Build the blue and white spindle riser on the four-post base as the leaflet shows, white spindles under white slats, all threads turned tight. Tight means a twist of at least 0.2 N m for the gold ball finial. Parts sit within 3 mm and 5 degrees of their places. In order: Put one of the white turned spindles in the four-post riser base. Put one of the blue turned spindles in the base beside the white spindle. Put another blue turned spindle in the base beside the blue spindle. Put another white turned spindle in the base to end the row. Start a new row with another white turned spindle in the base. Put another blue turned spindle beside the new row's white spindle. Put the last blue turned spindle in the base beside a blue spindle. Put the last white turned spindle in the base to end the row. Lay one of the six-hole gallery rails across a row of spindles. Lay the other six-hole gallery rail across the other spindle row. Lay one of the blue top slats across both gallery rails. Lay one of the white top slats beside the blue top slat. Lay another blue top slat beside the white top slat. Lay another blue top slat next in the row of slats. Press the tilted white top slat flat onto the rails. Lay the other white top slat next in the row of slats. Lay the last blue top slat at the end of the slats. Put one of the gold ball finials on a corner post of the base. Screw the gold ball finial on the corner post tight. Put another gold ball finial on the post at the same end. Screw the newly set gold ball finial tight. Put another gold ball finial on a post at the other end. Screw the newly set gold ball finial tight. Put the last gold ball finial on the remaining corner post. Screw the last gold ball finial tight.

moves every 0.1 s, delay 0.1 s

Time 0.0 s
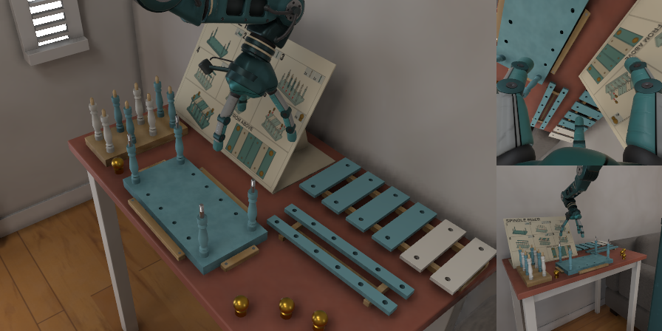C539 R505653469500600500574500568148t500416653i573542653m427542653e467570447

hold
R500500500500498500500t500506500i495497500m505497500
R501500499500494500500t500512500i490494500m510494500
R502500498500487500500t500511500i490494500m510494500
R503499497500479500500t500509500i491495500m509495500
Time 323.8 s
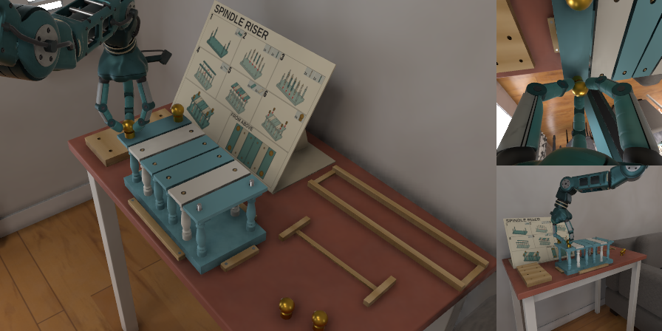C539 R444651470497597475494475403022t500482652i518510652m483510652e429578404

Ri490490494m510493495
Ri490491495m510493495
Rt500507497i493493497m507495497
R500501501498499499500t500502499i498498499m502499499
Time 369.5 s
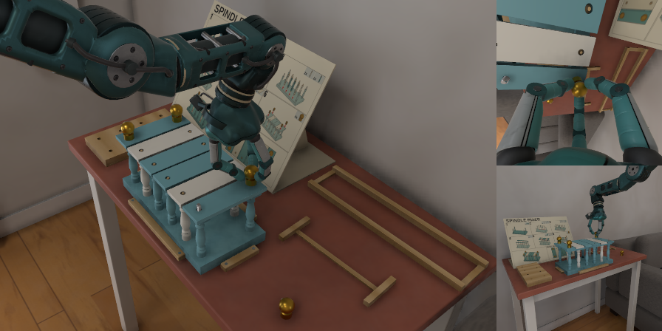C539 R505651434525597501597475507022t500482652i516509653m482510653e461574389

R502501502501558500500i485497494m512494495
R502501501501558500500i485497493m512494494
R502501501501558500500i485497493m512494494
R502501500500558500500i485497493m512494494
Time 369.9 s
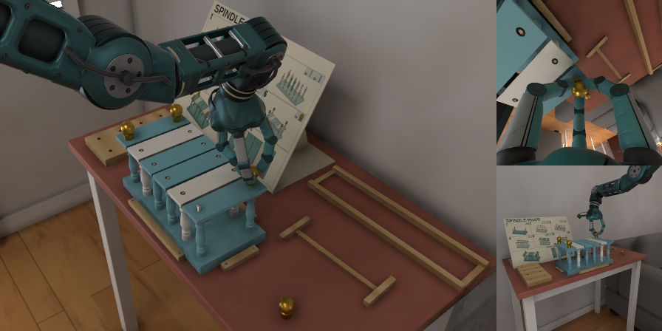C539 R505651434517597482568475431022t500482652i516509653m482510652e460577387

R503501500500557499500i484497493m511495495
R502501499500557499500i484497494m511495495
R502501499500558499500i485497494m511495496
R502501498500558499500i484497494m512494495
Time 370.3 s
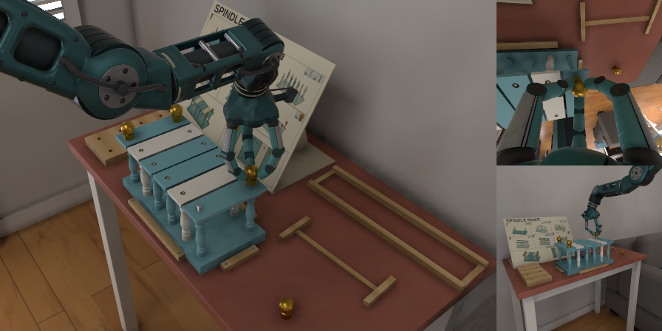C539 R505651434497597475493475403022t500482652i516509653m482510652e458579386

R502501498500550499500i484497493m512494494
R501501499500529498500i484497493m512494494
R500501500499510498500i484497494m512495495
R500500500499501499500i484497494m511495496
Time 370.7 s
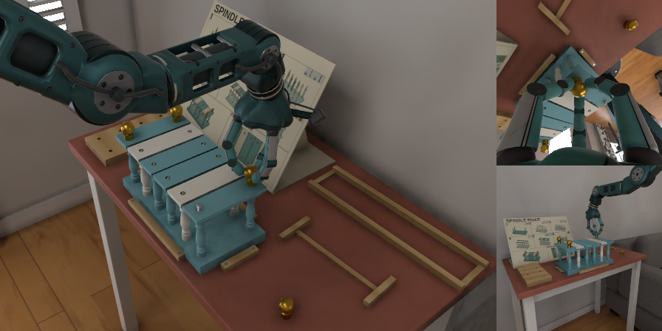C539 R506651434485597481441476423022t500482652i516509652m482510652e457580386

Ri484497493m511495495
Ri484497493m513495494
R500501500t500507497i490498496m508496497
R500501500498500501500t500502499i498500499m502499499
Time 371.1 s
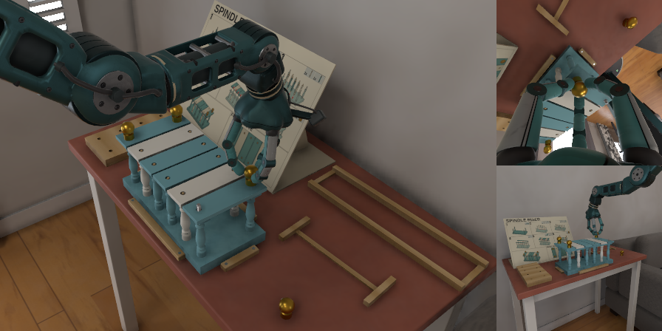C539 R506651434485597481441475423022t500482652i516509653m482510652e457580386

R500501500497493502500t500499500i501500500m499500500
R499501500497471502500t500499500i501501500m499501500
R498501500499452501500t500498500i501501500m498501500
R498500500500444500500t500498500i502501500m498501500
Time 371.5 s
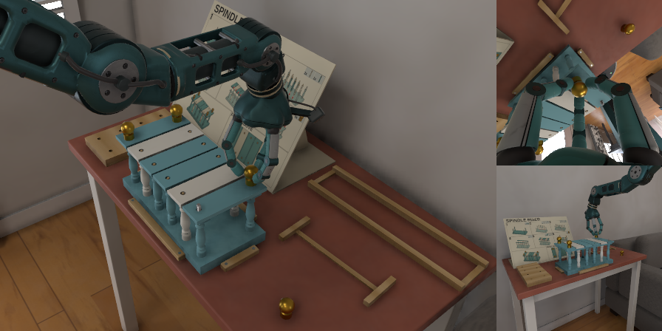C539 R505652434489596473465471411026t500479653i518510653m481511653e459577388

R498499500501443500500t500496500i504503500m497502500
R498499499501443500500t500496500m498501500
R499499499500442500500
R499500499500442500500
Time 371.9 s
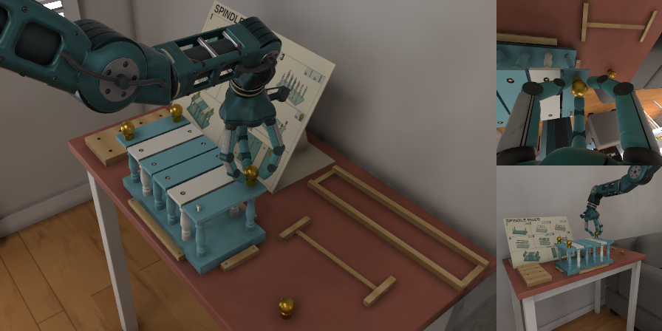C539 R505651433510596473534472410032t500476653i521512653m478512653e459577388

R500500499500443501500
R500500498500443501500
R500499498500443500500
R500500498500443500500
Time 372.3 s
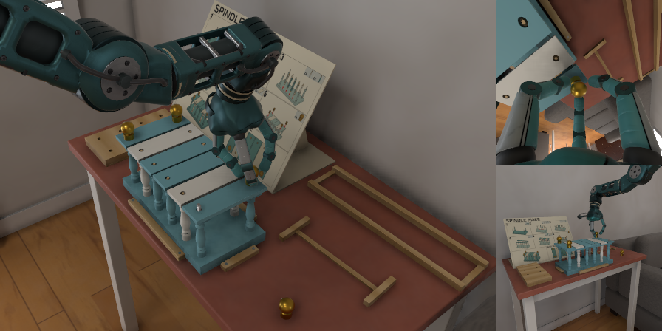C539 R505651433528596493593472477034t500475653i522513653m478513653e459577388

R500500498500443500500
R501500498500443500500
R501500498499443500500
R501500499499443500500
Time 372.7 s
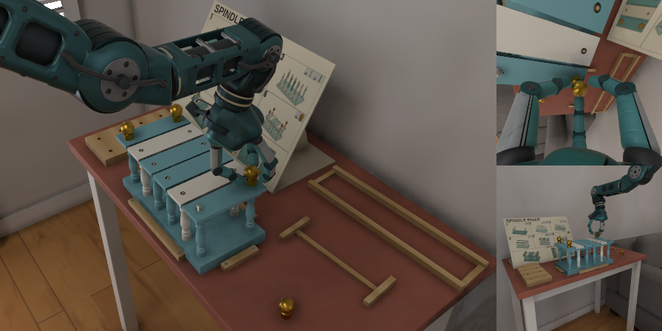C539 R505652433524596517579471555034t500475653i522513653m478513653e459577388

R501500500500443500500
R501500500500443500500
R502499500499443500500
R502499501499442500500
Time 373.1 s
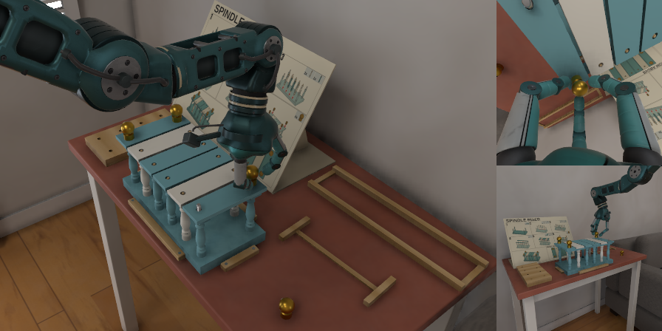C539 R506652433506596528521471593034t500475653i522513653m478513653e460576388

R501500501500442500500
R501501501500443500500
R501500501500443499500
R501499502501443499500
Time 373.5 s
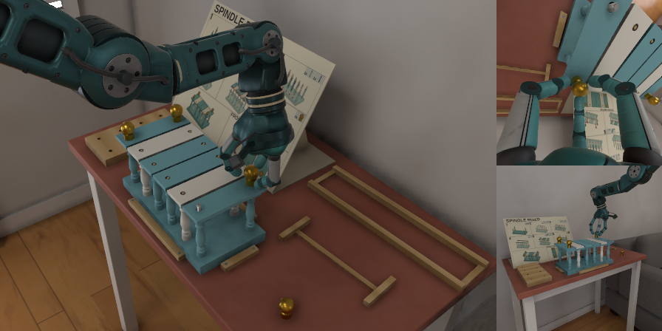C539 R506651433480596521435471570034t500475653i522513653m478513653e460576389

R500500502500443500500
R500500502500443500500
R500500502500450500500
R501501500501472499500
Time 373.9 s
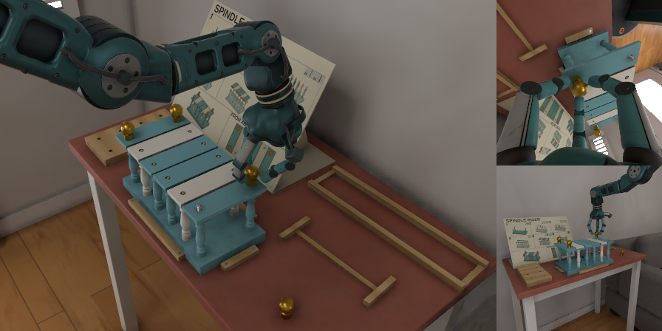C539 R506651434471596499404471498034t500475653i522513653m478513653e459576389

R501500500501491499500
hold
hold
R498499499t500504500i495497500m504498500
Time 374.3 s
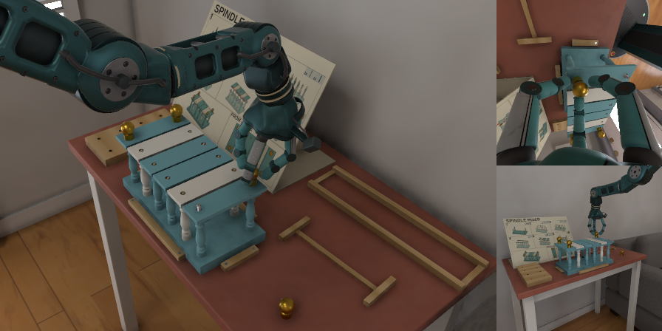C539 R506651434473596495406472483034t500475653i522513653m478513653e459577388

R498498499t500505500m505497500
Rt500505500i494497500
R499499500500501500500t500505500i494497499m505497500
Rt500501499i494497499m501500499
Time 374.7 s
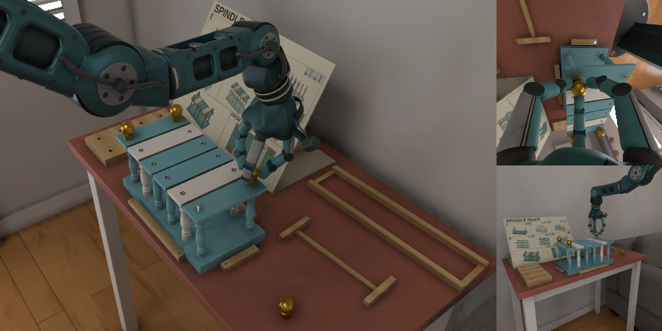C539 R505651433473596495405472483025t500479653i518510653m482511653e458578388

R500500500500504501500t500504498i495497497m505497497
R499500499500523501500t500508496i491494495m510494495
R499500498500545500500t500511495i488493493m513492493
R499500498500555500500t500510496i490494495m511494495
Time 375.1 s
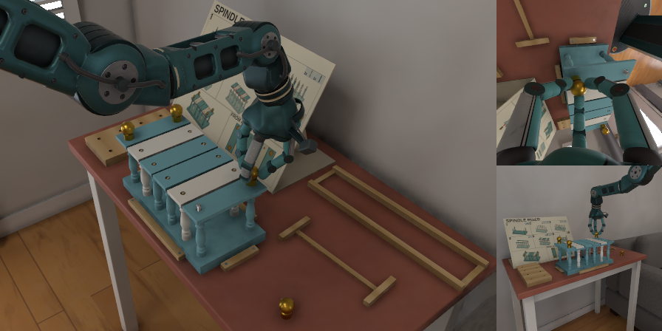C539 R505651433471596502404471506023t500479652i516509653m483510652e458578388

R499500498499557500500t500510496i489493494m511493494
R498499498499557500500t500511495i487492493m513492493
R498499498499557500500
R498500498500557500500m513492493
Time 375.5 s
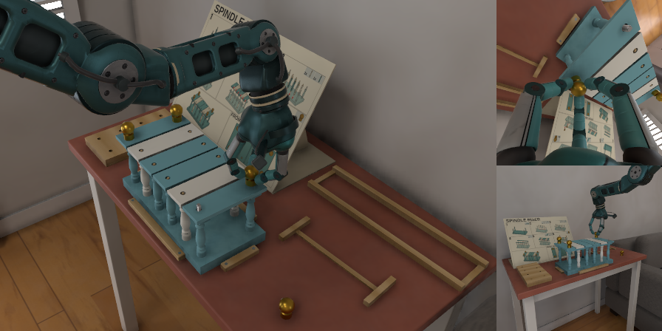C539 R505651433483596523441472576022t500480652i516509652m483510652e458577388

R498499499500557500500m513492493
R497499499500557501500i487492493m513492493
R498499500500557501500
R498499500500557501500
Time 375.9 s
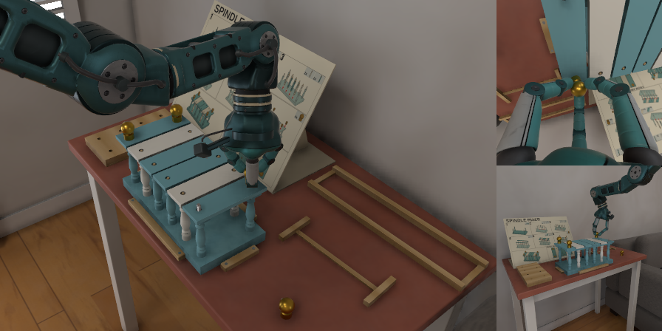C539 R505651433506596528518471594022t500480652i516509652m483510652e459577388

R498499500500557500500
R498499501500557500500
R498499501500557500500
R499499501501557501500
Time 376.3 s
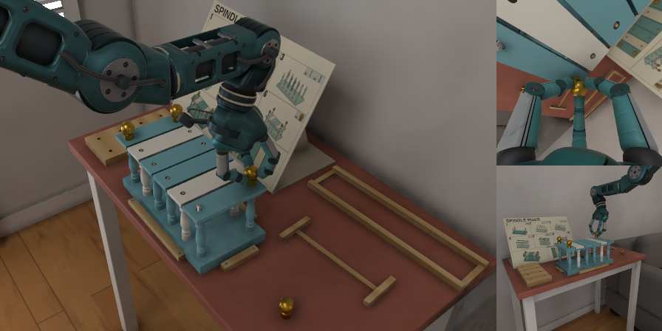C539 R505651433525596514583471548022t500480652i516509652m483510652e459577388

R499499501501558501500
R499499501500558500500
R500499501500557500500
R500500501501557499500
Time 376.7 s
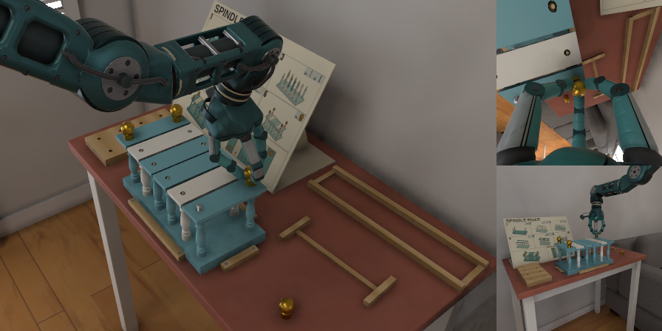C539 R505651433527596490591472470022t500480652i516509652m483510652e459576389

R501500501501558499500
R501499501501558499500
R501499500500558499500
R501500500500557499500
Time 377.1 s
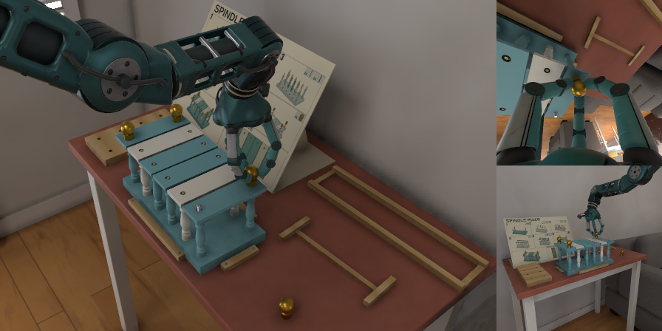C539 R505651433510596473537471411022t500480652i516509652m484510652e459577388

R502500500500557499500i486491493m512491494
R502500499500557499500t500511496m512491494
R501499499500554498500m512491494
R501499499500534498500i486491492m512491493
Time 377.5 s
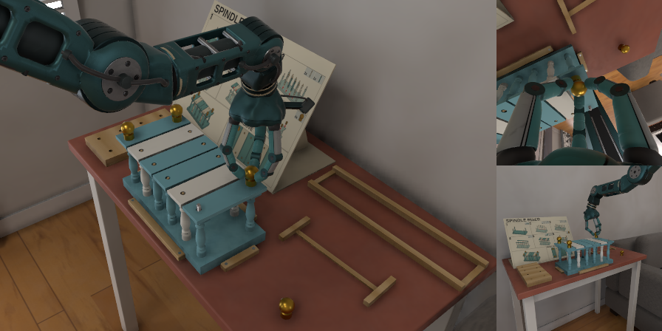C539 R505651433486596474458471414022t500480652i516509653m484509652e459577388

R500500500500512499500i486491492m512491493
R500500500500502499500i486491492m512491493
Ri486491492m512491493
Rt500509496i490493494m509493495
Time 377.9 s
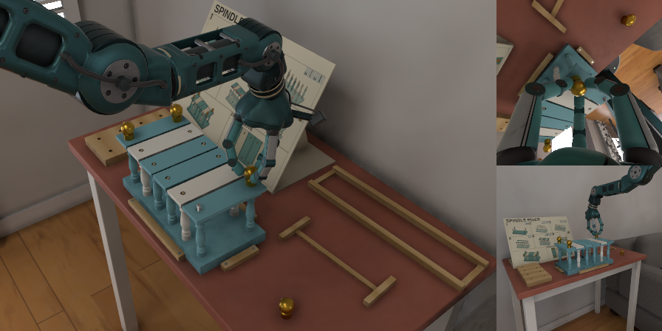C539 R505651433482596478441472424022t500480652i516509653m484509652e459577388

Rt500503499i496498499m503498499
R499500500500495499500t500499500i501500500m499500500
R498500500500476499500t500499500m499501500
R498500500499455500500t500498500i501501500m498501500
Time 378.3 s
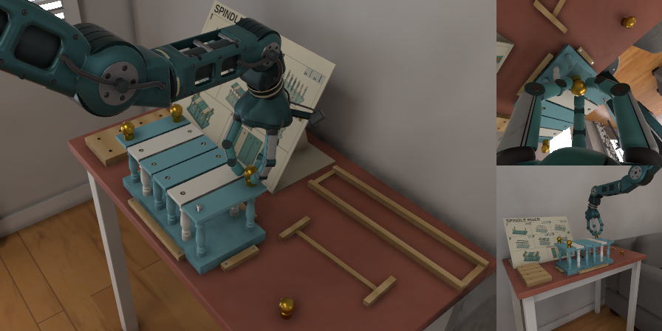C539 R505651433486596476453472417025t500478653i518510653m483510652e458578387

R498500500500444500500t500498500i502501500m498501500
R499499501501442500500t500497499i503502499m496502500
R499500500501443500500
R499499499500443500500t500499500
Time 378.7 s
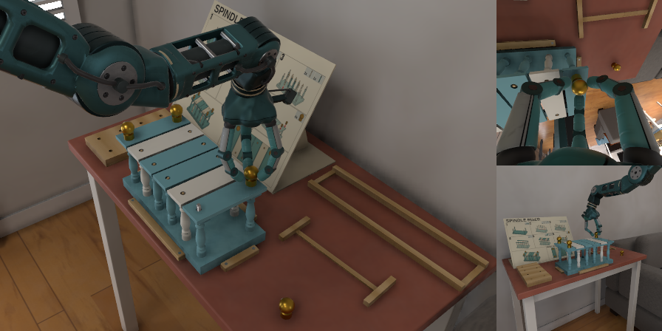C539 R505651434509596473531472409032t500475652i521512652m480512652e459578388

R499500498500443500500i502501500
R499500499500443500500
R500500498500443500500i501500500
R500500498500443500500
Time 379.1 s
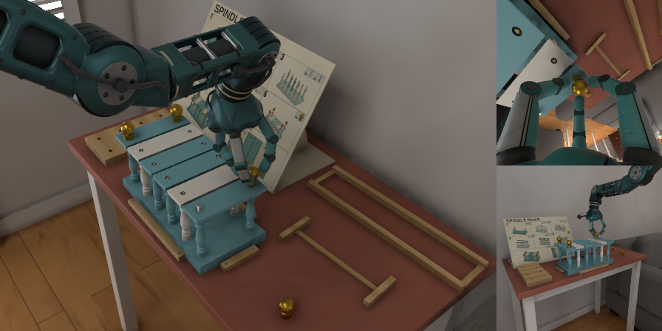C539 R505651433527596489588471463034t500475653i522513652m479512653e458578388

R500500498500443501500
R500500498499443501500
R501499498499443500500
R501500499500443500500
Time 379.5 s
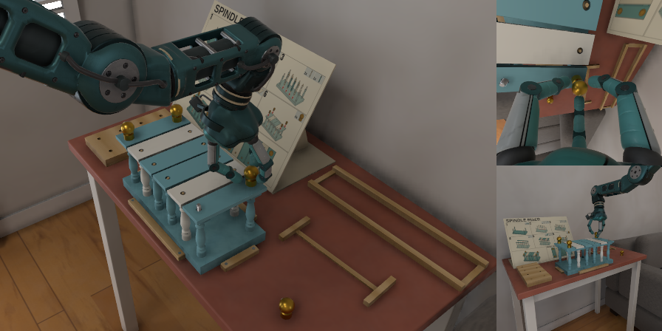C539 R505651433527596510590472533034t500475653i522513652m479512653e459577388

R501500499500443500500
R501500499500443500500
R501500500500442500500
R502500500499443500500
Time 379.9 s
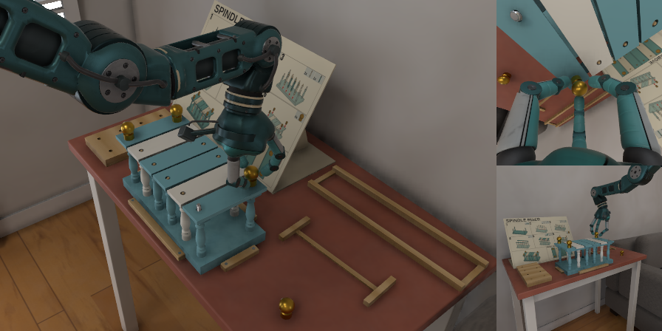C539 R505651433507596528525471593034t500475653i522513652m479512653e459577388

R502499500499443499500
R502499501500443499500
R501500501500443500500
R501500501500443500500
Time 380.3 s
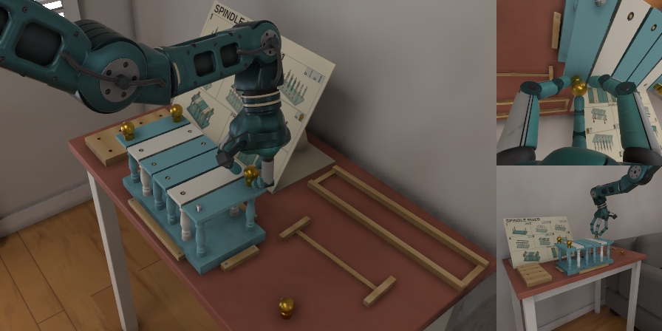C539 R505651433484596524446471579034t500475653i522513652m479512653e459577388

R501500501500443500500
R500500502500443500500
R500500502500443499500
R500500502501447499500
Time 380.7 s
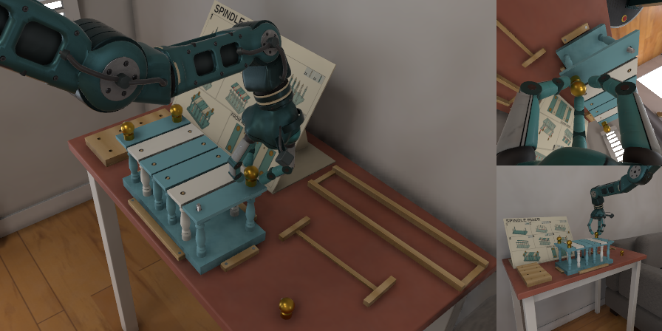C539 R505651433472596503405471512034t500475653i522513652m479512653e459577388

R500500501501466500500
hold
hold
hold
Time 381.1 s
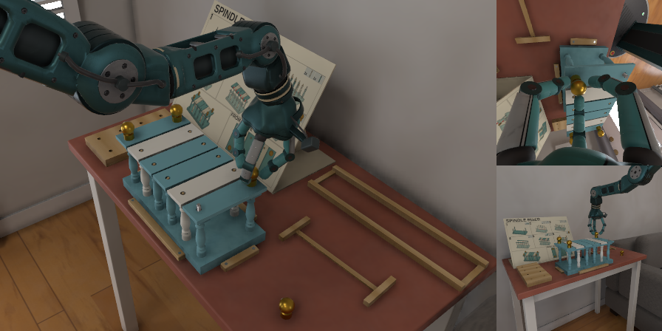C539 R505651433472596495406472483034t500475653i522513652m479512653e459577388

R501501500t500505500i496498500m504497500
R501501500
Rt500505500i496498500m504497500
Rt500505500i496498500m505497500
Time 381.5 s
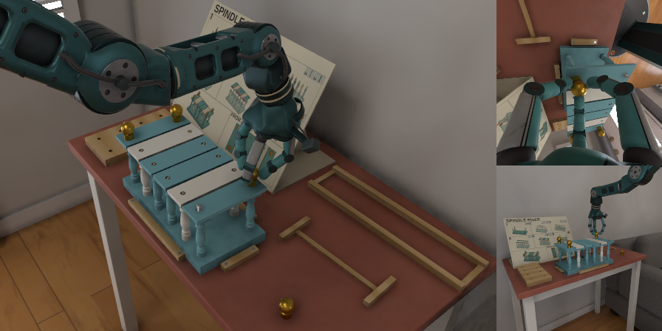C539 R506651433472596495406472483026t500479653i519511652m482511653e459577388

Rt500501500i496498500m501500500
R500500499500504500500t500502499i499499499m502499499
R499501498500524500500t500506497i494496497m508496496
R499501498500545500500t500510495i490494494m513493493
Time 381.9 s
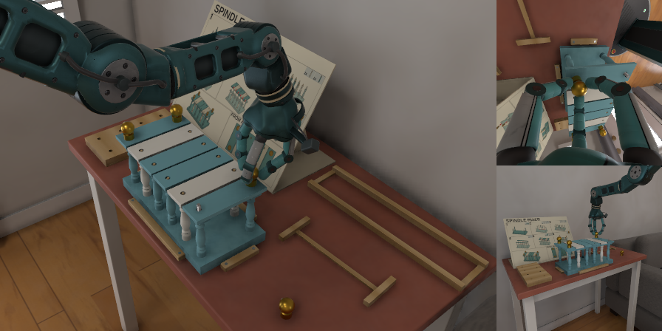C539 R506651433472596500404472497024t500480653i517510652m482510653e459577388

R499500498499554500500t500509496m512493494
R499500498499556500500t500510496i490494495m513493494
R498499498499557500500t500511496i489493495m514492493
R498499498500558500500t500511495i488493494
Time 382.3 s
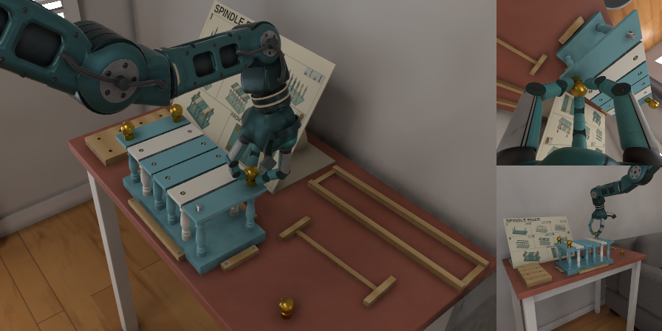C539 R505652433480596520433472569022t500481652i517510652m483510652e459577388

R498500499500558500500
R498500499500557500500
R498499500500557501500
R498499500500557501500
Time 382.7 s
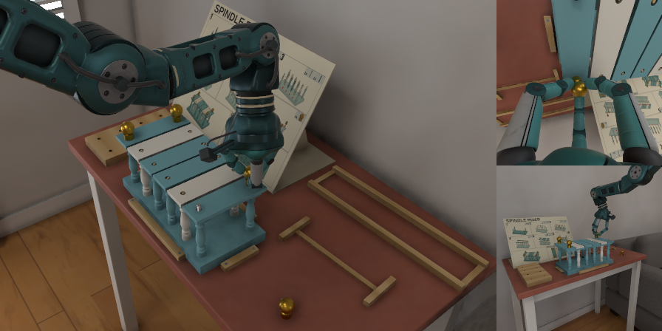C539 R505652433503596529508471595022t500481652i517510652m483510652e459577388

R499500501500557501500
R499499501500557500500
R499499501500557500500
R500500502500557500500
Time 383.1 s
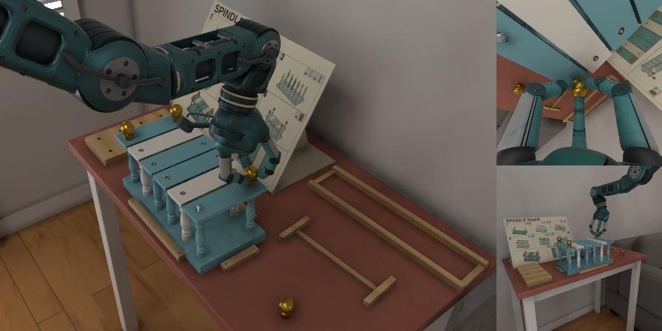C539 R505652433523596516577471557022t500481652i517510652m483510652e459577389

R500500502501557500500
R500499501501557500500
R501499501501558500500
R501500501500558500500
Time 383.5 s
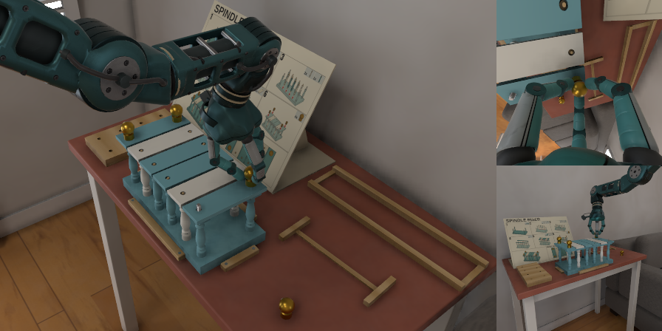C539 R505652433528596493594471479022t500481652i517510652m483510652e459576388

R502500501500557500500
R502499501501557500500
R502499500501558499500
R502500500500558499500
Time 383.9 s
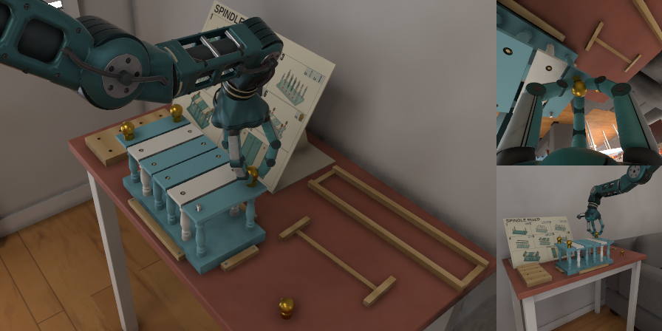C539 R505652434513596475546472416022t500481652i517510652m483510652e460576388

R502500499500557499500
R502500499500557499500
R502500498500557499500
R502500498500554499500
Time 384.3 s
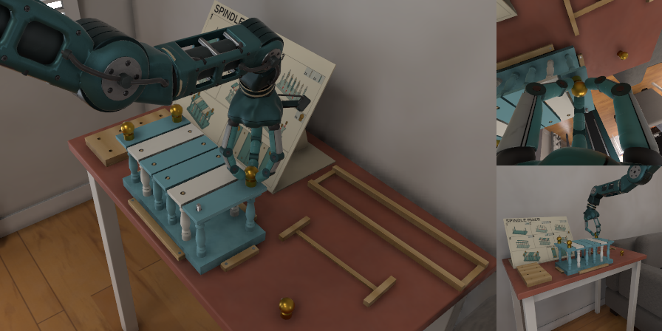C539 R505652434489596474467472410022t500481652i517510652m483510652e459577388

R501500499500534498500
hold
R500499500499501499500t500509496i490495495m512492494
Rt500510496i488494494m513491493
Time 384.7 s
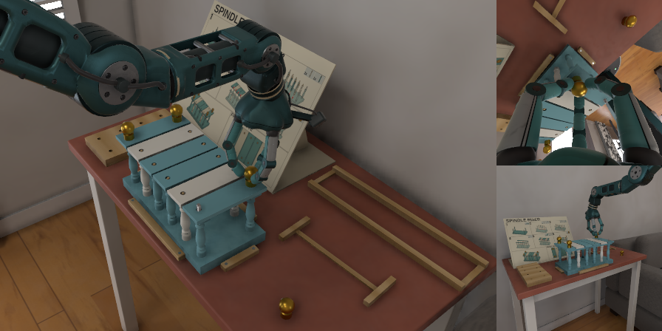C539 R505652434483596478441472424022t500481652i517510652m483510652e459577388

Rt500511496i488493494m514491493
Rt500507497i492496496m510493495
Ri492496496m510493495
Ri492496496m510493495
Rt500508497i491496496m510493495
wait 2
Rt500504498i496498498m505496497
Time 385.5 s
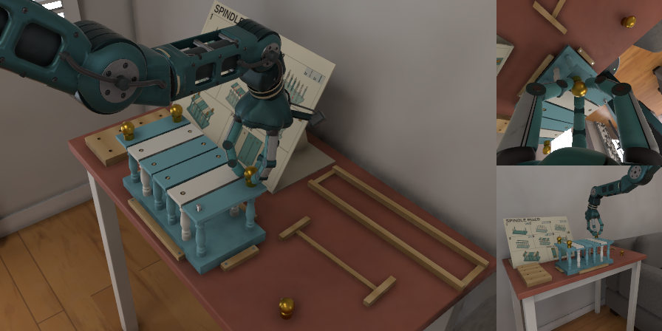C539 R506652434483596478442472424022t500481652i517510652m483510652e459577388

R500499500500496500500t500500499i499500500m501500500
R499499500500477500500t500499500i501500500m499500500
R498499500500456500500t500498500i501501500m499501500
R497500500500445500500t500498500i502501500m498501500
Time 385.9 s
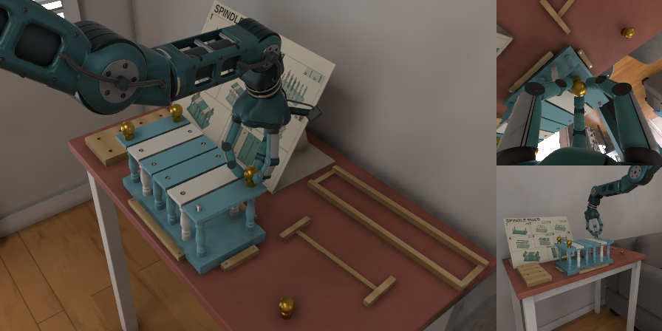C539 R505651434491596473470472409026t500479653i518511652m481511653e459577388

R497500500500443500500t500498500i503501500m498501500
R498500499500442500500t500497500i503502500m497502500
R499500499500442501500i502501500
R499500499500443501500
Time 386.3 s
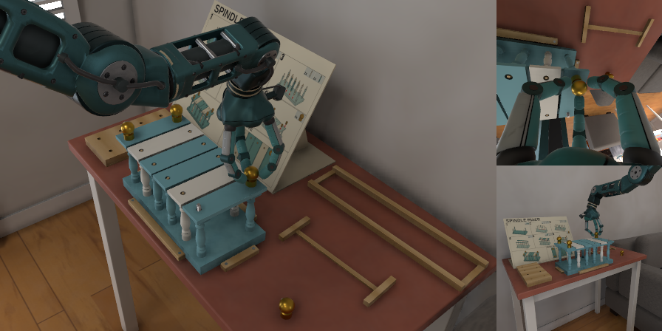C539 R505652433515596476549471418032t500475653i521512652m479512653e459577388

R499500498500443500500
R499500498500442500500
R500500498500443501500
R500499498500443501500
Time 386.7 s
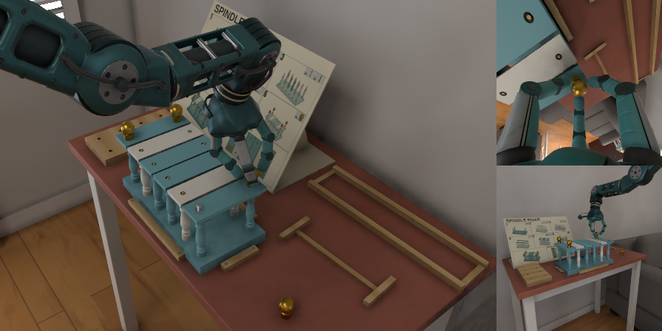C539 R505652433528596495594472483033t500475653i521512652m478513653e459577388

R500499498500443500500
R501500498499443500500
R501500499499443500500
R501500500500443500500
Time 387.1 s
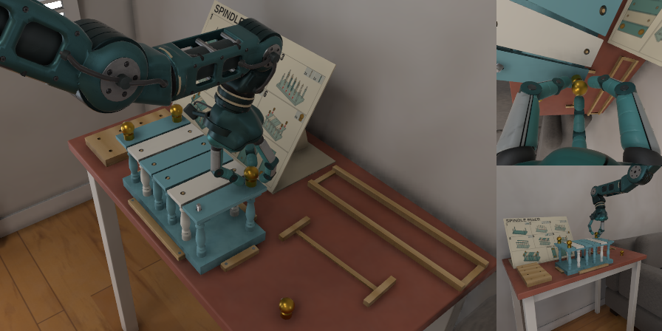C539 R505652433524596515581472552033t500475653i521512652m478513653e459577388

R501500500500443500500
R502500499500443500500
R502499500500443500500
R502499500500443500500
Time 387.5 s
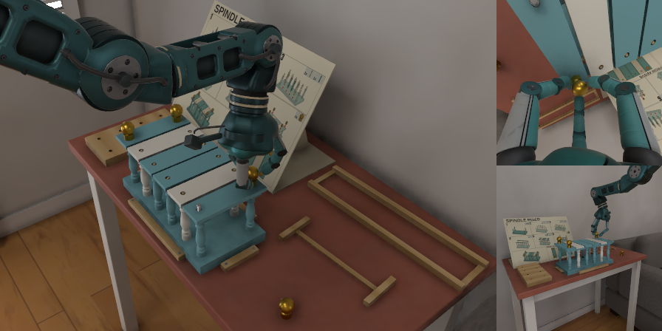C539 R506652433501596529505471596033t500475653i521512652m478513653e460576388

R501500501500443499500
R501500501500443499500
R501500501500443499500
R501500502500443499500
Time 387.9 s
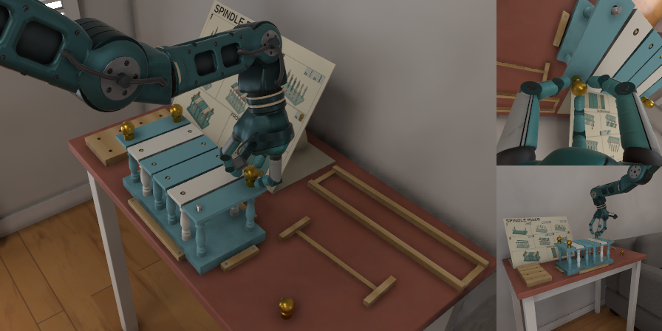C539 R506651433479596520431471566033t500475653i521512652m478513653e459577388

R500500502500442500500
R500500502500443500500
R501500501500447499500
R500500501500467499500
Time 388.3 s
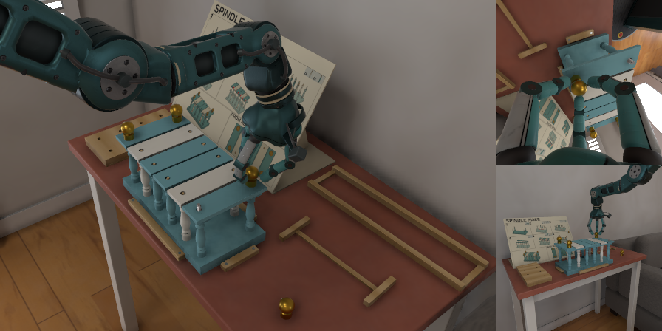C539 R506651433472596498404472493033t500475653i521512652m478513653e459577388

R500500500500488500500
R500500499501498500500
hold
hold
